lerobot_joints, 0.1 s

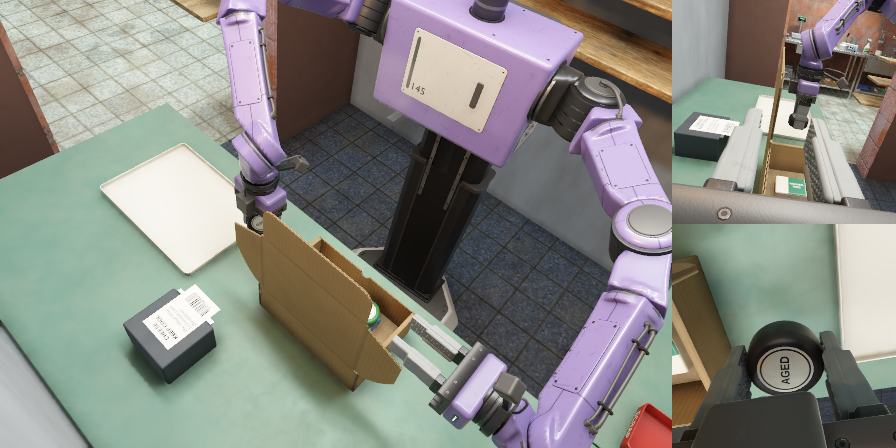R joints 119 27 44 98 -47 -67 76, 510 -150 118, 0 0 -100, -8 -100 0, 56. L joints 93 42 62 47 56 -112 109, 610 230 293, -7 -100 0, -100 7 0, 35. Torso joints 833. Base. Camera 943 289 886, -54 -33 -77, -62 78 10
{"right_j1.pos": 118.5, "right_j2.pos": 27.4, "right_j3.pos": 43.6, "right_j4.pos": 98.2, "right_j5.pos": -47.3, "right_j6.pos": -67.4, "right_j7.pos": 76.0, "right_grip.pos": 60, "left_j1.pos": 92.7, "left_j2.pos": 42.0, "left_j3.pos": 61.6, "left_j4.pos": 47.5, "left_j5.pos": 56.3, "left_j6.pos": -112.5, "left_j7.pos": 108.9, "left_grip.pos": 37, "t1.pos": 833.1, "forward.pos": 0.0, "left.pos": 0.0, "turn_left.pos": 0.0}

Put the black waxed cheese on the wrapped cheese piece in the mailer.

{"right_j1.pos": 115.7, "right_j2.pos": 16.4, "right_j3.pos": 47.4, "right_j4.pos": 91.9, "right_j5.pos": -43.3, "right_j6.pos": -67.9, "right_j7.pos": 80.8, "right_grip.pos": 58, "left_j1.pos": 92.8, "left_j2.pos": 42.1, "left_j3.pos": 61.5, "left_j4.pos": 47.7, "left_j5.pos": 56.2, "left_j6.pos": -112.3, "left_j7.pos": 108.8, "left_grip.pos": 38, "t1.pos": 833.3, "forward.pos": -0.1, "left.pos": 0.0, "turn_left.pos": 0.0}
